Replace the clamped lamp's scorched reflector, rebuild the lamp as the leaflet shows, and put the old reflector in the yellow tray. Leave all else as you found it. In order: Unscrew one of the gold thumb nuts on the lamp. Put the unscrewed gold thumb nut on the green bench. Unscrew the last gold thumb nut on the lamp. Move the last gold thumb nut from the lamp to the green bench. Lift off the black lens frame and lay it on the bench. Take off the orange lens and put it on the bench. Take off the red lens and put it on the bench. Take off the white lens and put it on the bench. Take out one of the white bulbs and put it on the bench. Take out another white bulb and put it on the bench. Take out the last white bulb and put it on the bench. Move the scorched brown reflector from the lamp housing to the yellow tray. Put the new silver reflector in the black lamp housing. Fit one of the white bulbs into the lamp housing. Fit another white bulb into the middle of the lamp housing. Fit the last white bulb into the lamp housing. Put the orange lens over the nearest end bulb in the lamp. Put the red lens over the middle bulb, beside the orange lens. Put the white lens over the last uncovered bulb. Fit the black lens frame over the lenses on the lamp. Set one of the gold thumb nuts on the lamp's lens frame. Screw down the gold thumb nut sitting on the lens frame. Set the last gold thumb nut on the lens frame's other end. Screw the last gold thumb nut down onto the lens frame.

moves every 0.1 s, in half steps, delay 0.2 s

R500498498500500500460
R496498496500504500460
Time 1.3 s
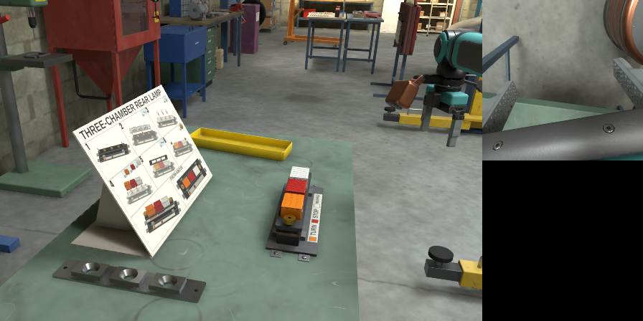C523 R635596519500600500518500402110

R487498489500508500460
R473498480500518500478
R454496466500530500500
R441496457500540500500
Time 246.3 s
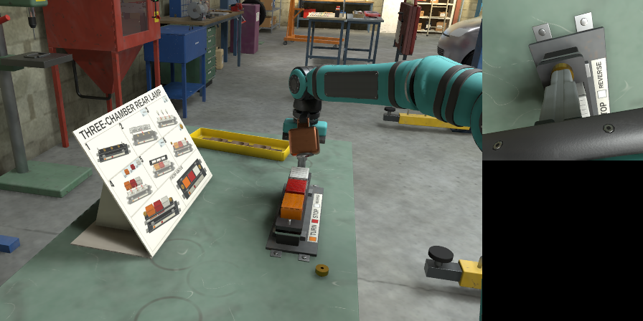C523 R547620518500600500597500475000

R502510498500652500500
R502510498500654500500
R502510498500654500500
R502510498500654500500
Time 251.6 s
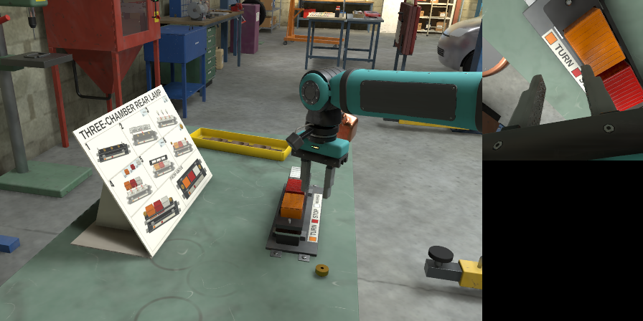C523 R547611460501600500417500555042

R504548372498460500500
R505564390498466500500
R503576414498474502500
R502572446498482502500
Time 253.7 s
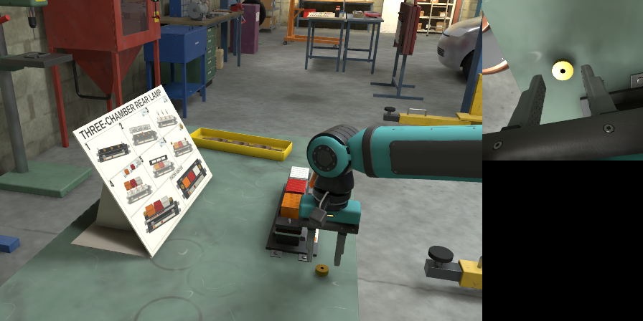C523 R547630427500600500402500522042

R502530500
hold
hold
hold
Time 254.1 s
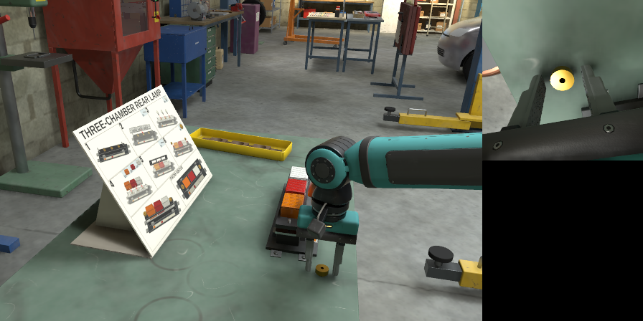C523 R547635427500600500402500522042

R502500500500500500460
R502500500500500500460
R502500500500500500470
hold
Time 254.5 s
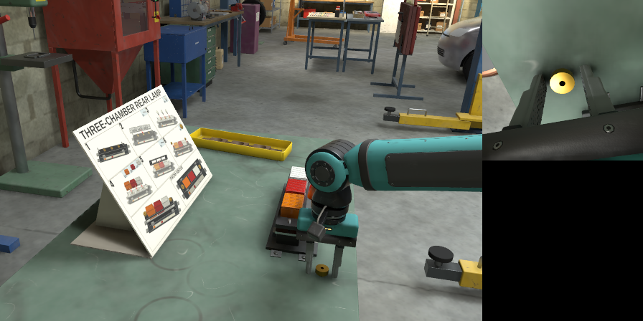C523 R547637427500600500402500522030

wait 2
R502484502
R498468506
R488440523
R474418544
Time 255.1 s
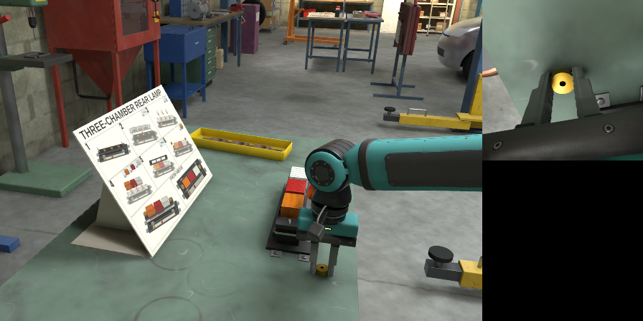C523 R547636427500600500402500522023

R460406569
R449408588
R442426602
R442448604
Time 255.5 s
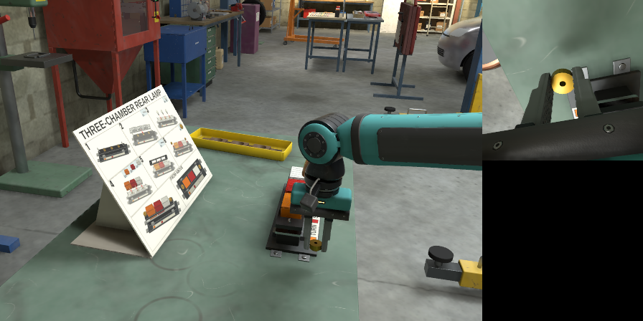C523 R542624434500600500402500522023

R453480585
R470506556
R486516529
hold
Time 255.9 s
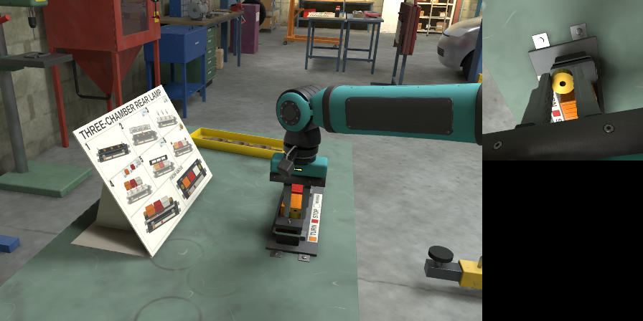C523 R534617450500600499402500522023

hold
hold
hold
R500500498
R500502498
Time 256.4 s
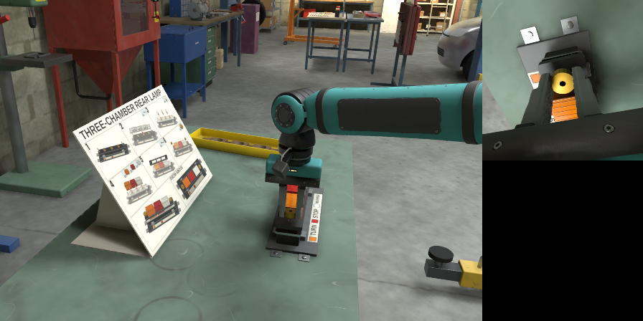C523 R532619452500600500402500522023

R500508496
R502512498
R502516498
R502516498
hold
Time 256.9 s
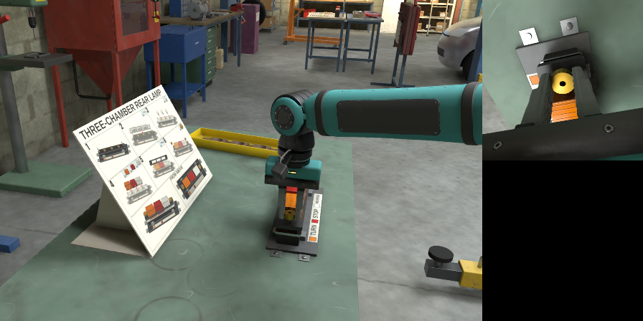C523 R532620452500600500402500522023

hold
hold
R502502500500500500511
hold
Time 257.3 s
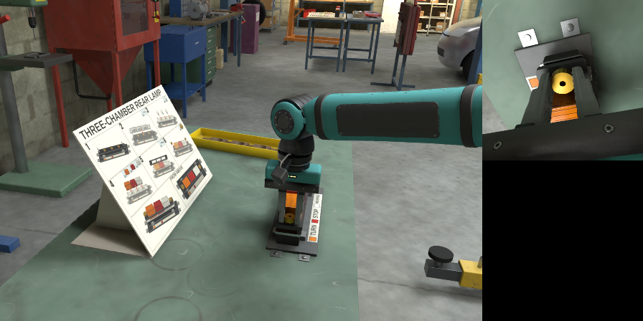C523 R532622452500600500402500522023

hold
R502498498
R502494498
R502482498
R502468498
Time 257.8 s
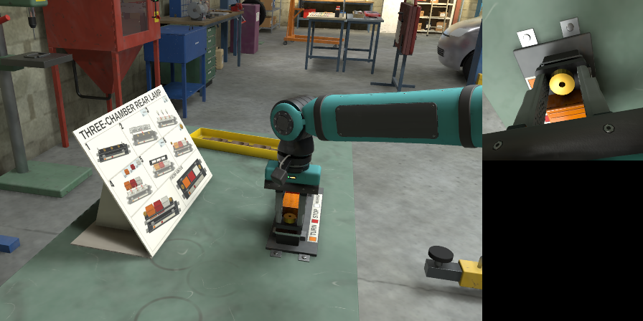C523 R532623452500600500402500522034

R502456498
R502454498500494500500
R502464498500460500500
R502480498500422500466
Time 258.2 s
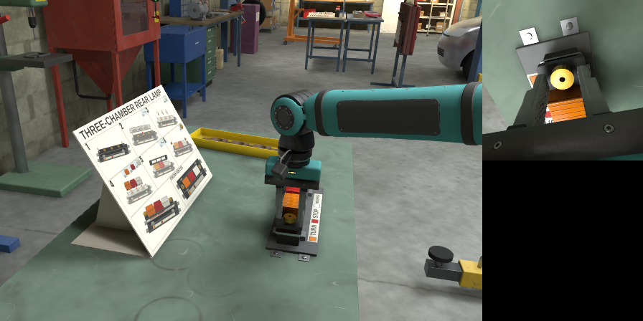C523 R532619452500600500402500522034

R502492498500390500500
R502496498500376502500
R502496498500372502500
R502496498500370502500
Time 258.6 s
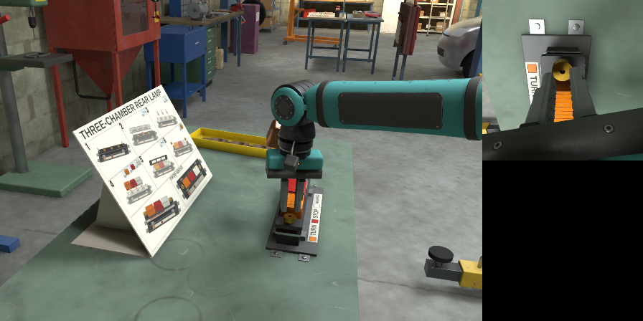C523 R532615452501600500401501489006

R502498498500370500500
R502500500500376500500
R502510500500410500500
R502520498
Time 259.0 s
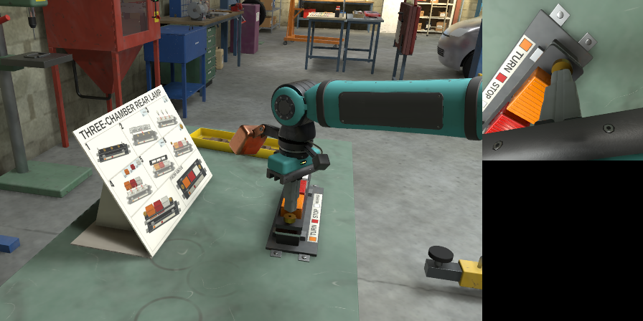C523 R532615452500600500432500427000

R502528498500480502500
R502530498500502502500
R502520498500544502500
R502512500500592500500
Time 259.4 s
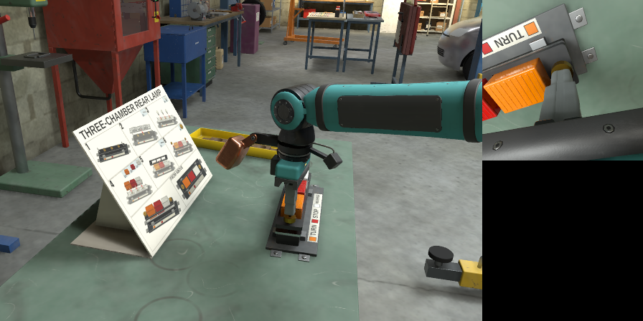C523 R532618452500600500465500406000

R502512498500628500500
R502512498500646500500
R502512498500652500500
R502512498500654500500
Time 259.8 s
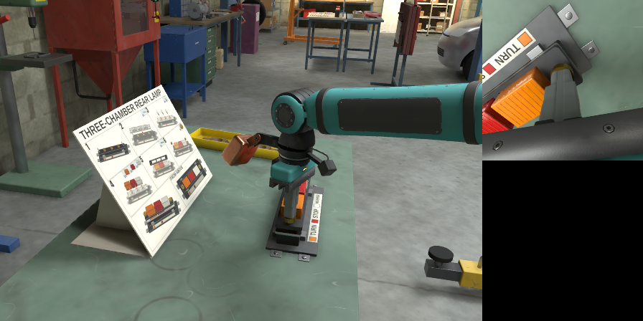C523 R532619452500600500441500419000

R502512498500654500500
R502512498500654500500
R502512498498652500500
R502512498498652500500
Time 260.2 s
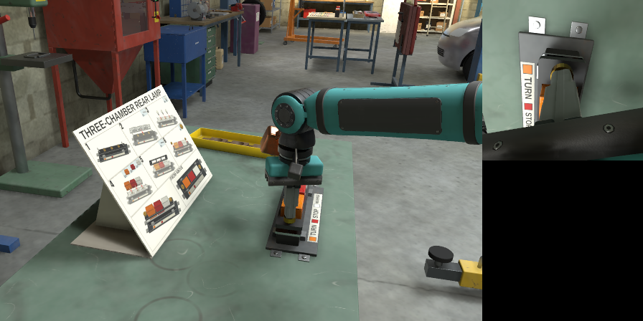C523 R532619452500600500400500498000

R502512498498654500500
R502510498498654500500
R502510496498654500500
R502510496498654500500
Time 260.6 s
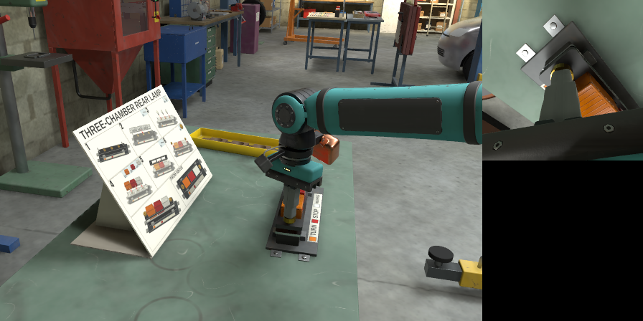C523 R532619452499600500432499573000

R500510496498652500500
R500510496498646500500
R500510498498606500500
R500510498498562500500
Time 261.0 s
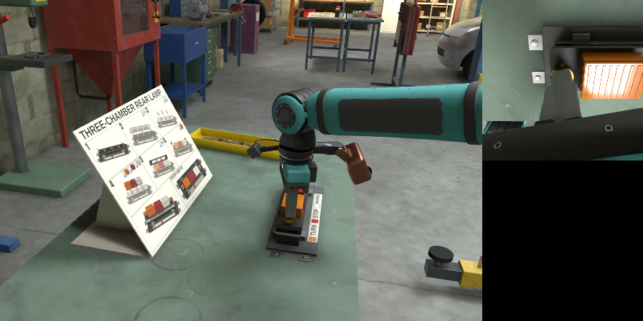C523 R532619452500600501509499600000

hold
hold
hold
hold
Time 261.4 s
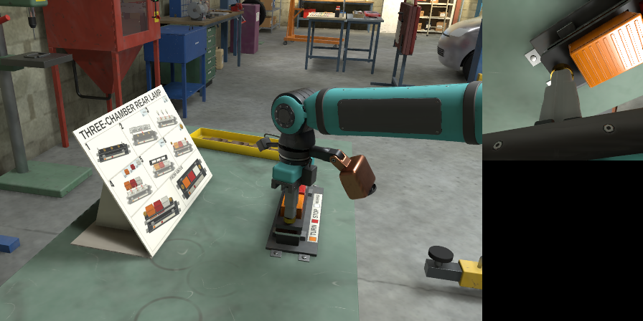C523 R532619452500600500552500585000

R500500498
R500490498500494500500
R500488498500458500500
R500488498500416500500
R502490498500382502500
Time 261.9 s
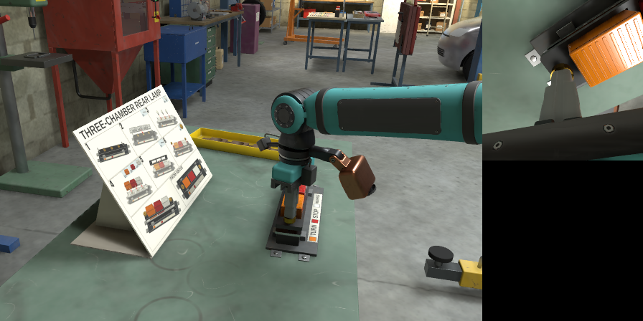C523 R532619452500600500552500585000

R502494498500366500500
R502496498500360500500
R502498498500358500500
R502498498500358500500
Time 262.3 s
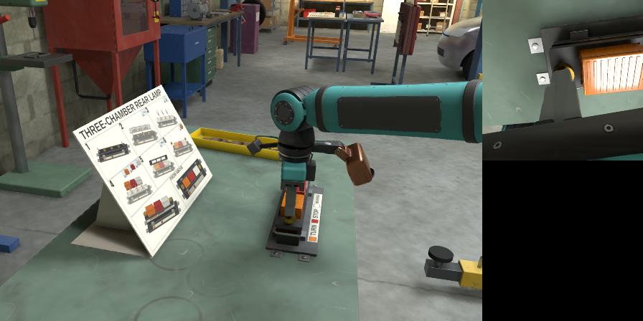C523 R532618452500600500502500600000

R504498498500358502500
R504498498502358502500
R502498498502360502500
R502496498502360502500
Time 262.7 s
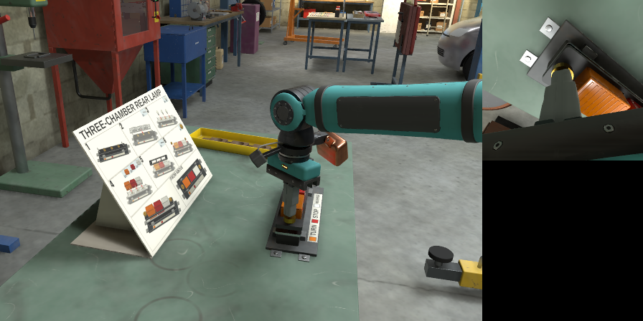C523 R532618452501600499431501572000

R502496498500360500500
R502496498500358500500
R502498500500358500500
R502498500500358502500
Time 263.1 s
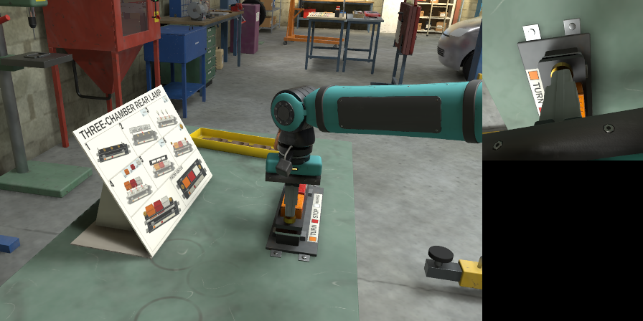C523 R532618452500600500400500503000

R502498498500360502500
R502498498500360502500
R502498498500360502500
R502498498500358500500
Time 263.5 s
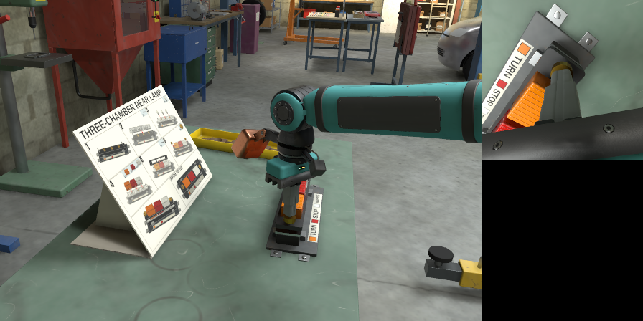C523 R532618452500600500427500431000

R502498500500358500500
R502496498500358500500
R502496500498358500500
R502496498498360500500
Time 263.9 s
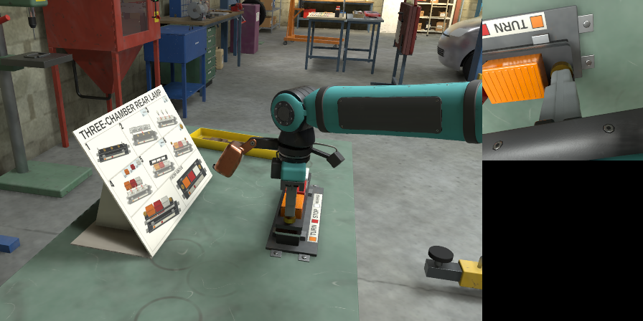C523 R532618452500600500497500400000

R502498500498360500500
R502498498500360500500
R502498498500358500500
R502498498500358500500
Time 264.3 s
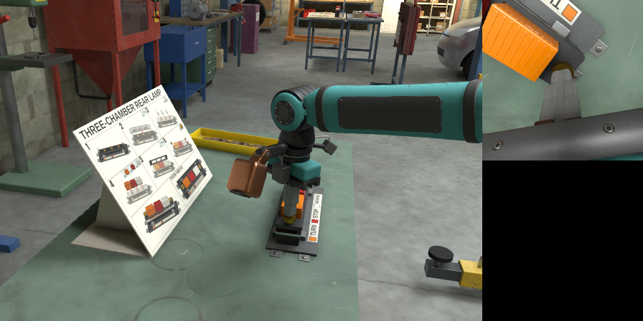C523 R532617452500600500568500427000

R502498498500358500500
R502498500500360500500
R502500500500366500500
R502510500500402498500
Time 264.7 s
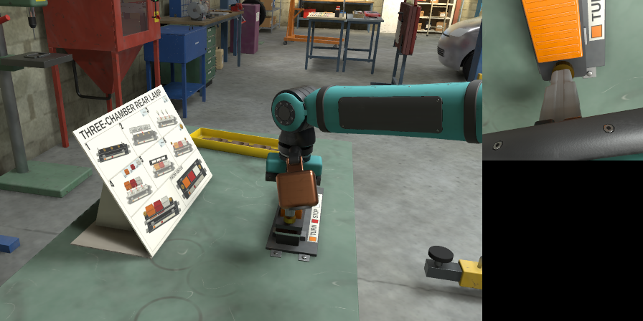C523 R532618452500600500600500496000

R502518498500452498500
R502518498500524498500
R502512498500586500500
R502512498500626500500
